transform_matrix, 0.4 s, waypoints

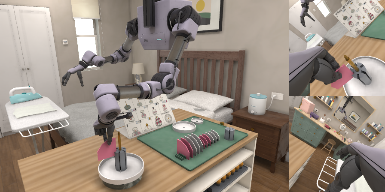R 439 -412 345, 19 2 -98, 98 -7 19, 96, tips 15 -12 123, 26 105 124, 5 106 125, -16 106 122, -40 102 103. L 504 193 192, 0 -5 -100, 24 97 -5, 0, tips 15 -40 124, 21 -55 125, 5 -54 125, -12 -43 56, -28 -40 51. Base. Camera 839 913 603, -58 -77 -26, -80 60 -4
right matrix: 0.068 0.980 0.189 0.439 0.997 -0.072 0.015 -0.412 0.029 0.188 -0.982 0.345; gripper: 0.096; thumb: 0.015 -0.012 0.123; index: 0.026 0.105 0.124; middle: 0.005 0.106 0.125; ring: -0.016 0.106 0.122; little: -0.040 0.102 0.103
left matrix: -0.971 0.237 -0.003 0.504 0.237 0.970 -0.054 0.193 -0.010 -0.053 -0.999 0.192; gripper: 0.000; thumb: 0.015 -0.040 0.124; index: 0.021 -0.055 0.125; middle: 0.005 -0.054 0.125; ring: -0.012 -0.043 0.056; little: -0.028 -0.040 0.051
base: 0.000 0.000 0.000

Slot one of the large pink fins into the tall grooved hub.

right matrix: 0.066 0.980 0.187 0.439 0.997 -0.070 0.015 -0.412 0.028 0.186 -0.982 0.345
left matrix: -0.969 0.246 -0.009 0.502 0.246 0.968 -0.047 0.193 -0.003 -0.048 -0.999 0.126; thumb: 0.017 -0.057 0.118; index: 0.020 -0.046 0.122; middle: 0.005 -0.046 0.122; little: -0.027 -0.039 0.052
